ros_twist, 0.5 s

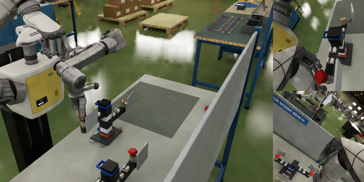R 563 -278 625, 0 -1 -100, 100 0 0, 22, tips 15 24 122, 17 78 123, 7 47 80, -11 43 71. L 440 -68 235, 18 -16 -97, 71 -66 24, 45, tips 13 -20 134, 26 -82 135, 7 -81 135, -11 -44 66. Base. Camera 1159 -796 940, -44 75 -50, 86 51 1

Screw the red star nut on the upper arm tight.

right_twist: {linear: {x: 0.000, y: 0.000, z: 0.000}, angular: {x: 0.00, y: 0.00, z: 0.00}}
right_gripper: {position: 0.022}
right_thumb: {thumb_x: 0.000, thumb_y: 0.000, thumb_z: 0.000}
right_index: {index_x: 0.000, index_y: 0.000, index_z: 0.000}
right_middle: {middle_x: 0.000, middle_y: 0.000, middle_z: 0.000}
right_ring: {ring_x: 0.000, ring_y: 0.000, ring_z: 0.000}
left_twist: {linear: {x: -0.001, y: -0.003, z: -0.001}, angular: {x: -0.02, y: -0.09, z: 1.95}}
left_gripper: {position: 0.045}
left_thumb: {thumb_x: 0.000, thumb_y: 0.000, thumb_z: 0.000}
left_index: {index_x: 0.000, index_y: 0.000, index_z: 0.000}
left_middle: {middle_x: 0.000, middle_y: 0.000, middle_z: 0.000}
left_ring: {ring_x: 0.000, ring_y: 0.001, ring_z: 0.007}
cmd_vel: {linear: {x: 0.000, y: 0.000}, angular: {z: 0.000}}
